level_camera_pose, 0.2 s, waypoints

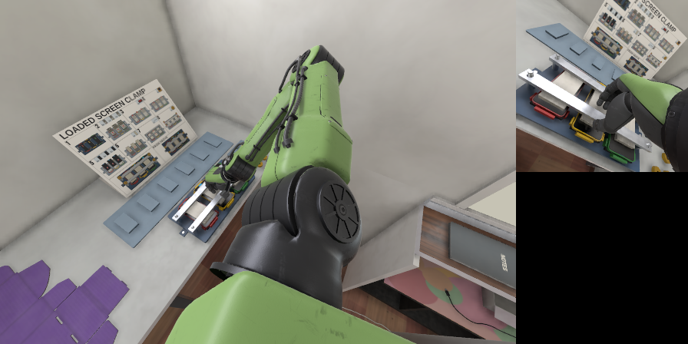R -142 615 377, 1 100 -1, -85 2 52, 30, tips 15 24 125, 24 69 126, 6 69 125, -10 40 66. Base. Head -68 53. Camera 683, 0 79 61, 100 0 0
R464654344501600499415502552030t500500500i500500500m500500500r500500500 B500500500 E500500

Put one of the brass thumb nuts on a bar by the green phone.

R464641344501600499414501551030i500499500 E501500
